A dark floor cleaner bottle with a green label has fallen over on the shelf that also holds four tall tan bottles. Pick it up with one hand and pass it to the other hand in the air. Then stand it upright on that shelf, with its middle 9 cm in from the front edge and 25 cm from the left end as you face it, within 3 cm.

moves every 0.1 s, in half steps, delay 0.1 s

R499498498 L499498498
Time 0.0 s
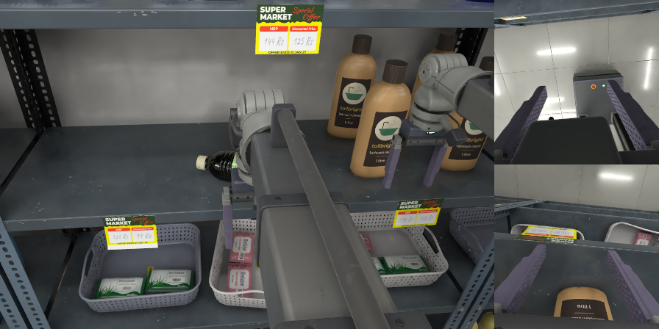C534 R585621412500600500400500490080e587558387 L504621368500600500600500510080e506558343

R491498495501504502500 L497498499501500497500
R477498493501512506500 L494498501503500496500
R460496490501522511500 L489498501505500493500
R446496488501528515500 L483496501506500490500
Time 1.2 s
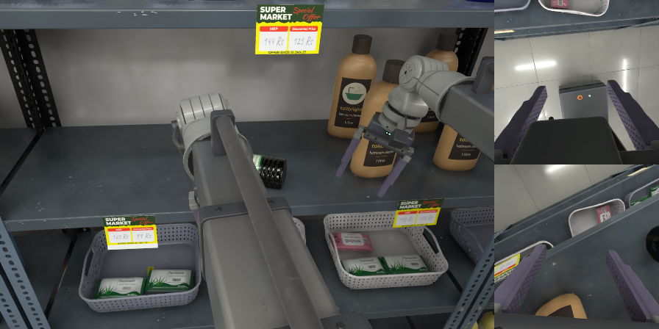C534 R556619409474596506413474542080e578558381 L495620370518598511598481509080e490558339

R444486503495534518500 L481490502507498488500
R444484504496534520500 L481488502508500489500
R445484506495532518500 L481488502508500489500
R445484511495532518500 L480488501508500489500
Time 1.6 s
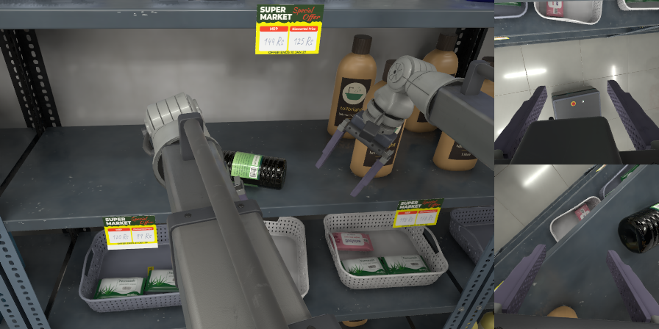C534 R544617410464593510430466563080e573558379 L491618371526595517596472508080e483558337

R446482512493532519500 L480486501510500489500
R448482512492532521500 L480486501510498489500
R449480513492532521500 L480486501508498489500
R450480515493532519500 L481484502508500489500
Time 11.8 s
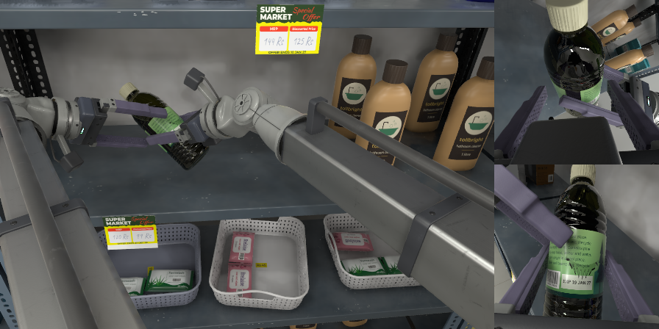C534 R458595419428545553554488583065e516566364 L457591414577538551554418480080e423566361

L526504527496506502500
L519502516496504502500
L514500511498504501500
hold
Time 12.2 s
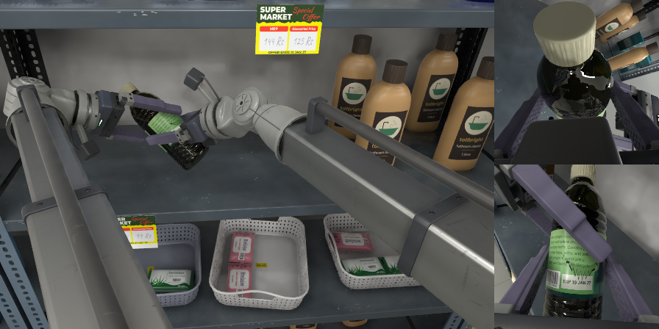C534 R458595419428545553554488583065e516566364 L461593421579541546554418481080e426566370

hold
L503496496
L503496496500500500493
hold
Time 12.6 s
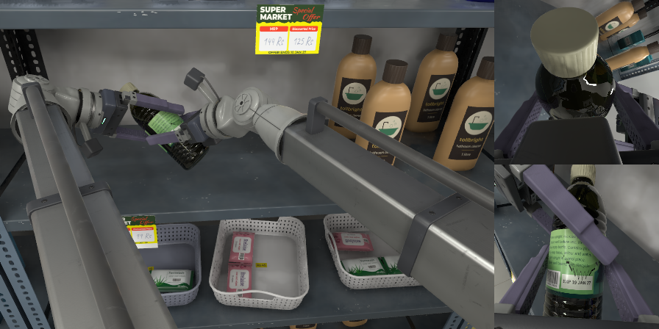C534 R458595419428544553554488583065e516566364 L462593422579541545554418480080e426566372

hold
hold
L503496496500500500493
hold
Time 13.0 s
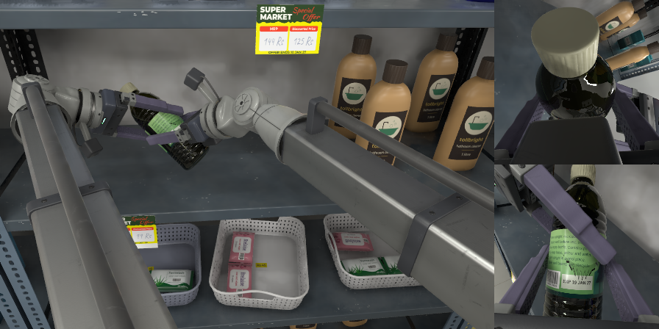C534 R458595419428545553554488583065e516566364 L462593422579542545554418481073e426566372

R505494497 L501498497500500500493
hold
L503496496500500500493
hold
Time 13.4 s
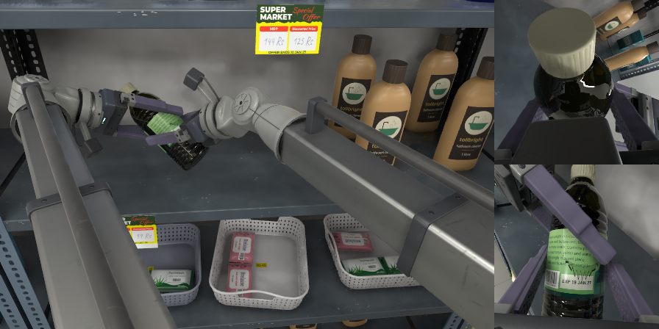C534 R457595419428545553554488583067e516566365 L462593422579541545554418481070e426566372

hold
R505494497501502502493
hold
hold
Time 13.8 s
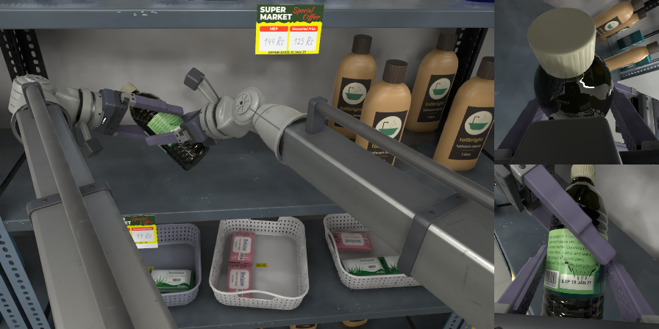C534 R458595419428545553554488583068e516566364 L463593422579541545554418481070e426566372

R505494497501500502493
hold
hold
hold
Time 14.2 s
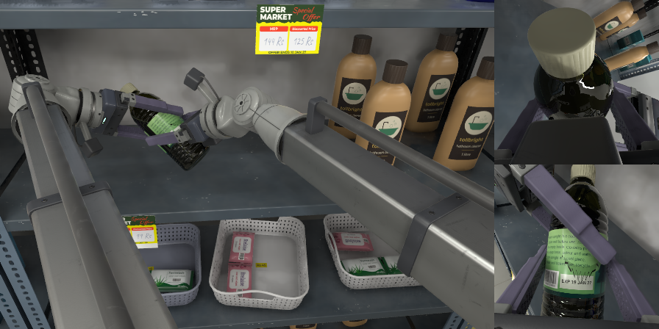C534 R458595419428545553554488583069e516566364 L463593422579541545554418481070e426566372

hold
hold
R503494496500500500500
hold
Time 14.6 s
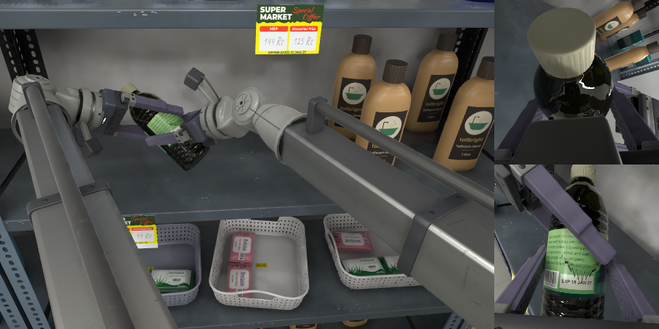C534 R458595419428545553554488583070e516566364 L463593422579541545554418481070e426566372

hold
hold
hold
hold
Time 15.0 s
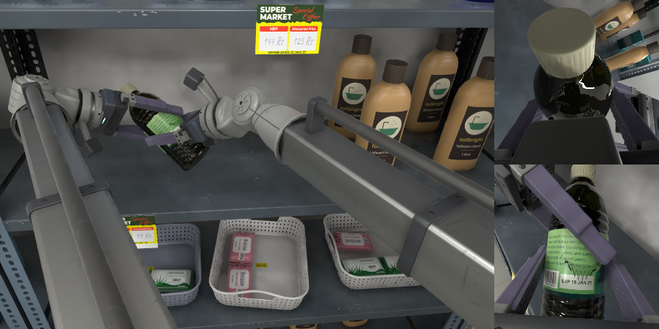C534 R457595419428545553554488583070e516566364 L462593422579541545554418481070e426566372

hold
hold
hold
R503496496500500500511
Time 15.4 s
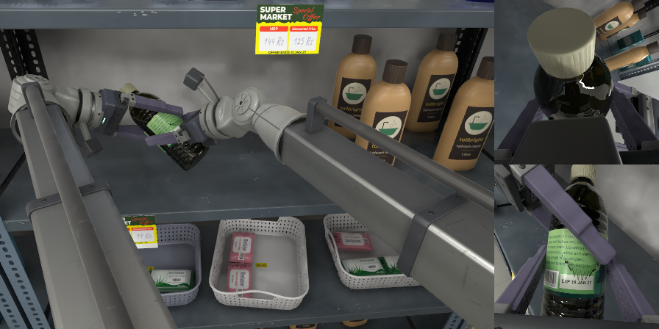C534 R457595419428545553554488583069e516566364 L462593422579541545554418481070e426566372

hold
hold
hold
hold
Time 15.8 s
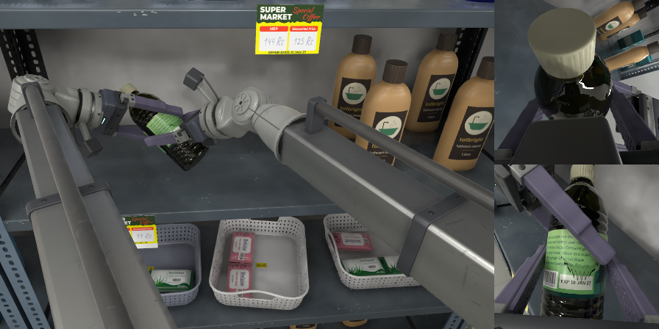C534 R457595419428545553554488583077e516566364 L462593422579542545554418481068e426566372

L504494498500500500493
R508494494
R515490490501500502500 L503494496500500500493
R524488484504500503500
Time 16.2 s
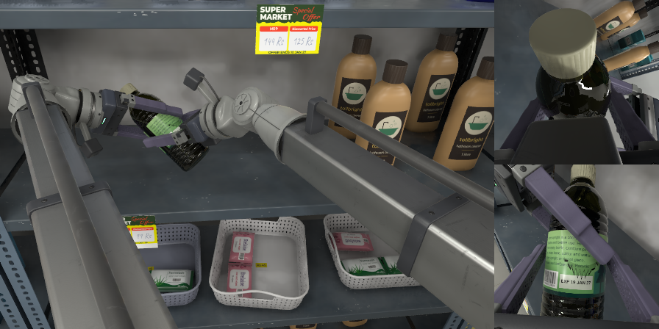C534 R458595419428545553554488583080e516566364 L462593422579542545554418481066e426566372

R532484478504500505500
R544480468505500506500 L499496498504498503500
R560474458504498509500 L494504501507498510500
R573470449506498513500 L486512502512498516493
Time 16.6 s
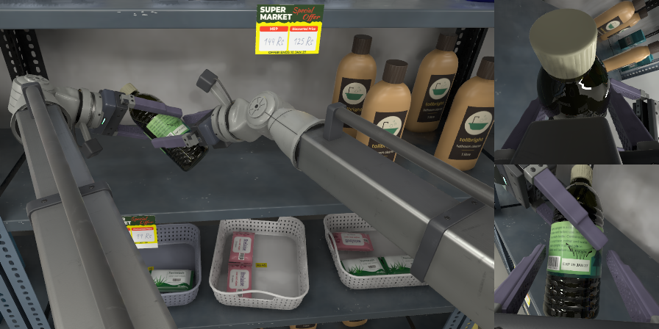C534 R464593415427541554554488583080e523566359 L462593422578542546555419480064e426566372

R581466443508498512500 L478518506517498525500
R572470448507498510500 L474520506518500529500
R559474456506498508500 L472522507519500531500
R539480470505500506500 L469520506519500531500
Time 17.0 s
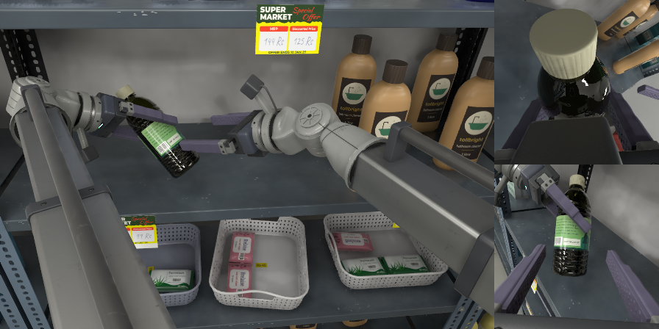C534 R479587404423533555554488583080e539566348 L457598424570549552568432472064e427566370

L469518506517500532500
L468516507517500532500
L468514507518500533500
L467512505518500533500
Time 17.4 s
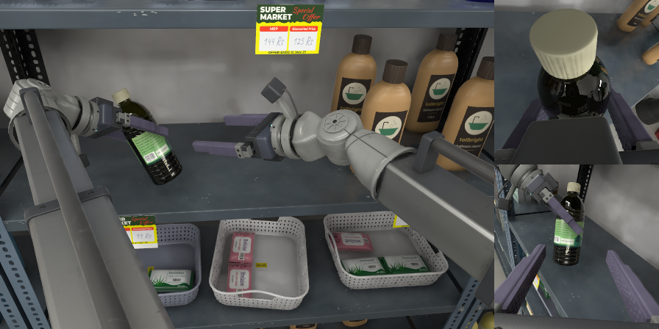C534 R483585401422529555554488583080e544566344 L451602426558557559581454464064e428566367

L466510503516502534500
R505496496 L466508503516502532500
L466506503516502532500
L470504501513502532500
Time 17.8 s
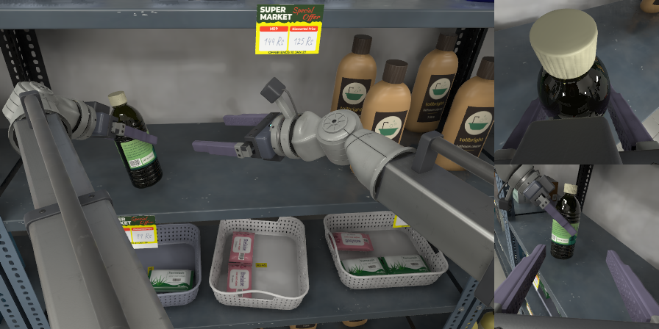C534 R483585401422529555554488583080e544566344 L443605427544562565589480459064e429566365

L476500500509502524500
L487498500507502514500
L495496498503500507500
hold
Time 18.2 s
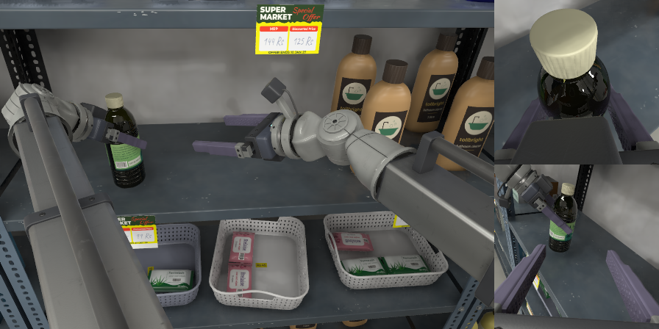C534 R483585401422529555554488583080e544566344 L437607428534564569590499457064e430566363

hold
hold
hold
hold
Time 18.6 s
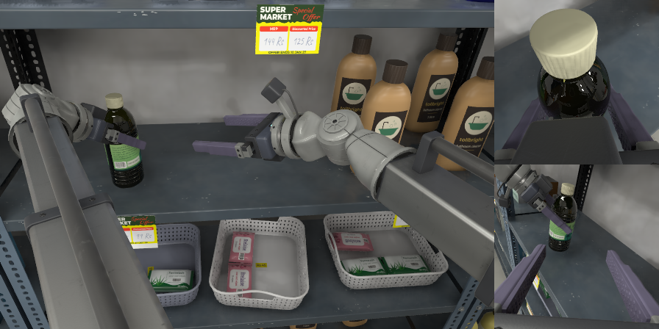C534 R483585401422529555554488583080e544566344 L437607428533564570591500457064e430566363

L505494493
hold
hold
hold
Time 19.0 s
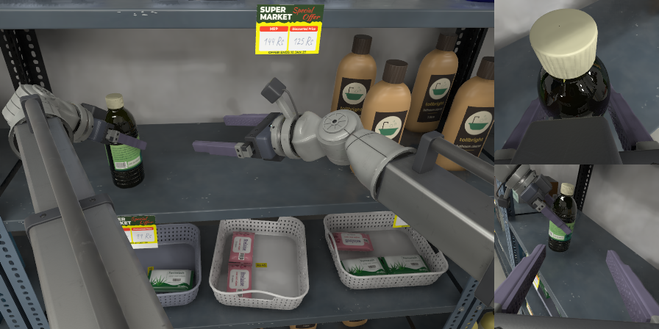C534 R483585401422529555554488583080e544566344 L438607428533563570591500457064e430566362

hold
hold
R503498496 L503498496
R503502496 L503500496
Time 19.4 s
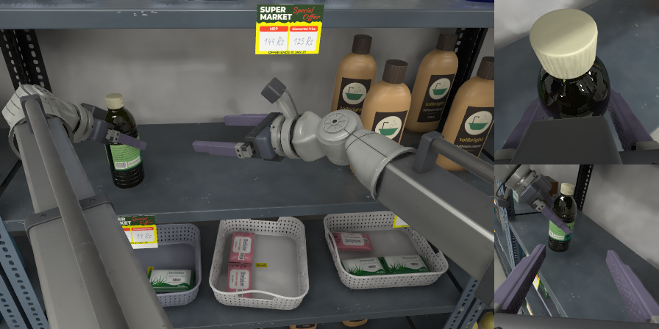C534 R483585401422529555554488583080e544566344 L437607428533563570591500457064e430566362

R503504496 L504502498
R502504499 L502504499
R502504499 L501504497
R503504496 L503504496
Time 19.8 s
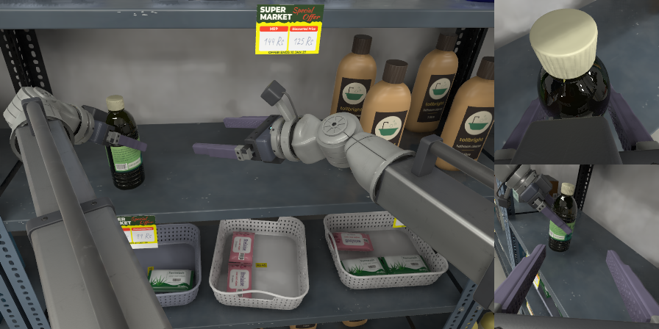C534 R483586401422529555554488583080e544568344 L437608428533564570591500457064e430568362

R505506496 L503504496
R503506496 L503504496
R504506498 L503506496
R504506498 L503506496
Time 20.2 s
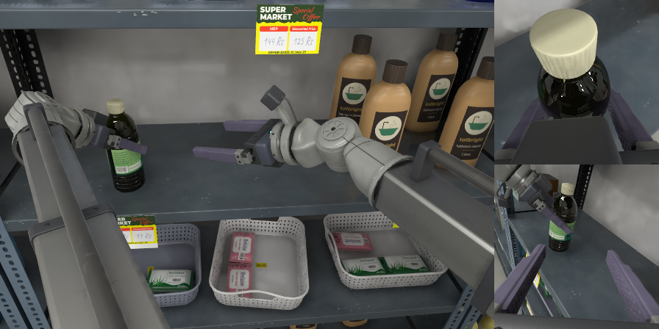C534 R483588401422529555554488583080e544569344 L437610428533564570591500457064e430569362

R503506496 L503504496
R503504496 L503502496
R502494499 L503496496
hold
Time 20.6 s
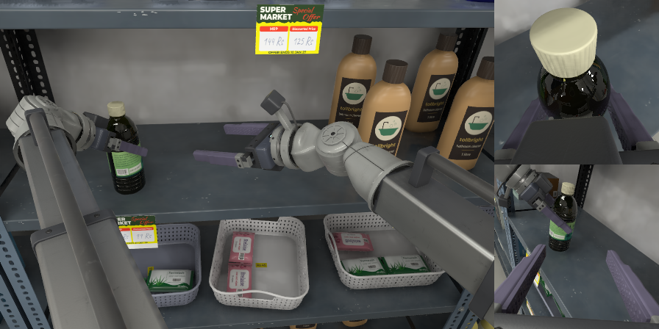C534 R483590401422529555554488583080e544571344 L437611428533563570591500458064e430571362

L502496499
hold
hold
L504496498500500500517
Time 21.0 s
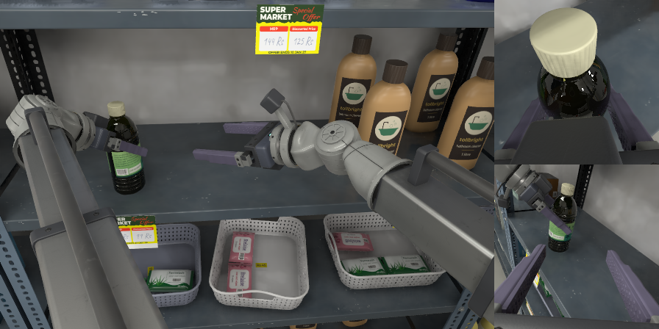C534 R483589401422529555554488583080e544571344 L437611428533564570591500457064e430571362

hold
hold
hold
hold
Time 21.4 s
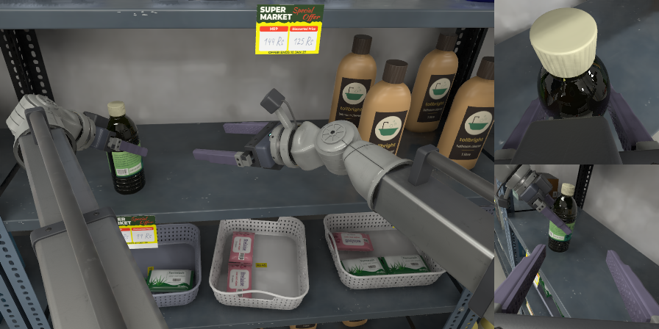C534 R483589401422529555554488583080e544571344 L438611428533564570591500457064e430571363

hold
hold
hold
L500496496
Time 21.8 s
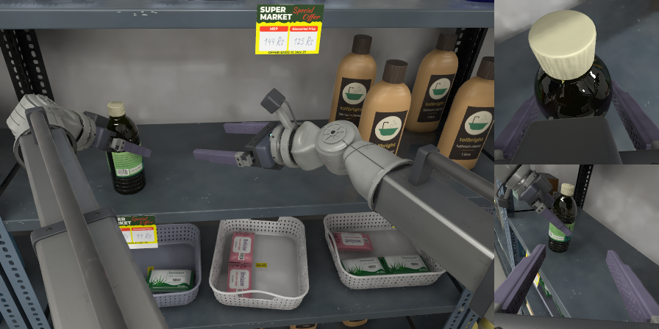C534 R483589401422529555554488583080e544571344 L438611428533564570591500457080e430571363

L497494488502500499500
L492492479
L487492468504500498500
L481490456504500498500
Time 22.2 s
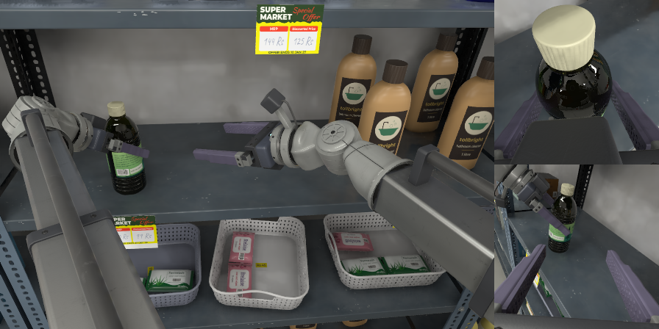C534 R483589401422529555554488583080e544571344 L437610426533563570591500457080e429571360

L472486438505500497500
L468482424507500497500
L462480416510500497500
L466480421510500497500
